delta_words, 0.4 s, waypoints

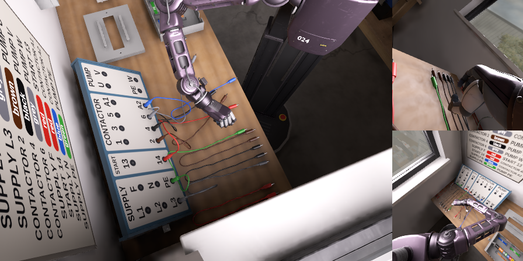R 142 883 345, 28 89 -37, 83 -42 -37, 10, tips 15 23 91, 14 55 92, 5 36 63, -8 34 56, -18 32 50. Base. Camera 958, 4 94 34, 100 -4 0

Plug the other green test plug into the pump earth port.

R right 21 up 2 near 11 tipaway 23 cw 13 tipright 9t500500499i500500500m500500500r500500500l500500500 B500500500
